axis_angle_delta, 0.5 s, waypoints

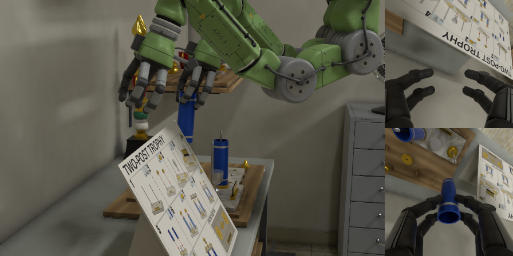R 456 188 1056, 34 18 -92, -47 89 0, 20, tips 19 -18 146, 18 18 146, -18 19 146, -18 -19 145. L 507 471 1084, 35 19 -92, -49 87 -1, 54, tips 18 35 134, 18 -35 134, -18 -34 134, -18 35 134. Base. Camera 157 1587 1270, 20 -96 -19, -98 -20 0

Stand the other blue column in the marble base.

right position: -5.7 -1.0 1.9; rotation: -0.09 0.09 0.99 1.7; gripper: 0.5; thumb: 0.0 1.1 -0.4; index: 0.0 -1.6 -0.6; middle: 0.0 -1.7 -0.6; ring: 0.0 1.7 -0.6
left position: 0.0 0.0 0.0; gripper: 5.4; thumb: 0.0 0.0 0.0; index: 0.0 0.0 0.0; middle: 0.0 0.0 0.0; ring: 0.0 0.0 0.0
base: 0.0 0.0 0.0
